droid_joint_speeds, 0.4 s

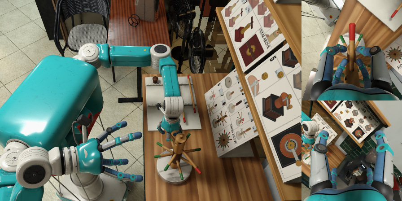R joints 80 74 -12 119 -94 72 -49, 422 -203 1489, 78 58 -24, 58 -81 -8, 126, tips 0 -73 123, 72 0 123, 0 72 123, -72 0 123. L joints 84 39 -68 92 91 -95 -14, 468 117 1074, -1 2 -100, -12 99 2, 36, tips 0 24 123, 25 0 123, 0 -25 123, -25 0 123. Torso joints 526. Base. Camera 543 -461 2054, -17 59 -79, 95 31 2

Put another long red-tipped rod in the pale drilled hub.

[0.00, 0.00, 0.00, 0.00, 0.00, 0.00, 0.00, 0.00, 0.000, 0.000, 0.000, 0.000, 0.000, 0.000, 0.000, 0.000, 0.000, 0.000, 0.000, 0.000, 0.02, 0.27, 0.13, 0.36, 0.13, -0.09, 0.11, 0.71, 0.000, 0.000, 0.000, 0.000, 0.000, 0.000, 0.000, 0.000, 0.000, 0.000, 0.000, 0.000, 0.000, 0.000, 0.000, 0.000]
